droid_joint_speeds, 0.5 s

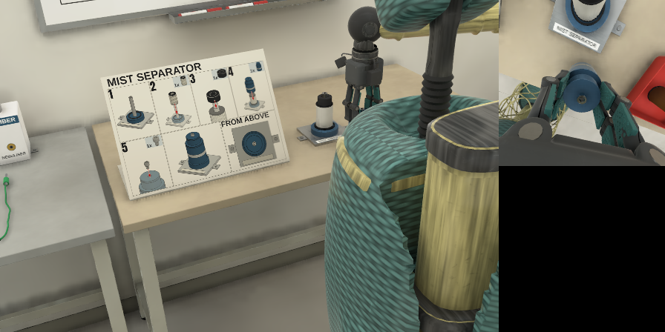R joints 120 54 78 127 111 89 -116, 552 -181 103, 1 0 -100, 13 -99 0, 49. Torso joints 420. Base. Camera -585 515 700, 83 -27 -49, -35 -94 -6

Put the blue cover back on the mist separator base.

[0.13, -0.13, 0.10, -0.27, 0.19, 0.17, -0.23, 0.68, 0.000, 0.000, 0.000, 0.000]
